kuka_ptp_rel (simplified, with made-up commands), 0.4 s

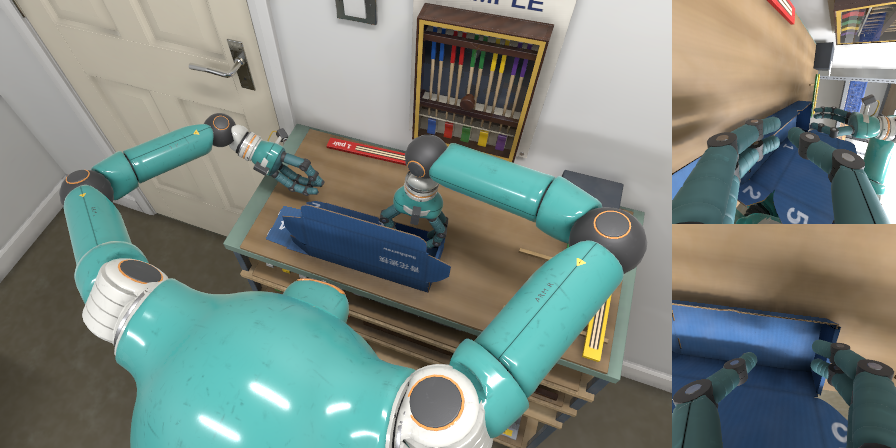R joints 98 51 -80 107 98 -79 156, 421 -73 945, -5 7 -100, 18 -98 -8, 60, tips 0 -39 145, 12 39 147, -12 38 146. L joints 53 69 -49 90 -37 58 -85, 478 167 942, 1 -90 -43, 1 -43 90, 8, tips 0 13 145, 12 -12 147, -12 -12 146. Torso joints 470. Base. Camera -128 -234 1855, 48 29 -83, 39 -92 -9

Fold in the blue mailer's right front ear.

R: PTP_REL {A1 2.85, A2 -12.79, A3 -2.61, A4 -4.41, A5 -4.16, A6 -0.79, A7 -1.57}
L: PTP_REL {A1 -0.03, A2 -0.62, A3 0.43, A4 -3.06, A5 1.20, A6 2.35, A7 -1.64}
L: GRIP(7.7)
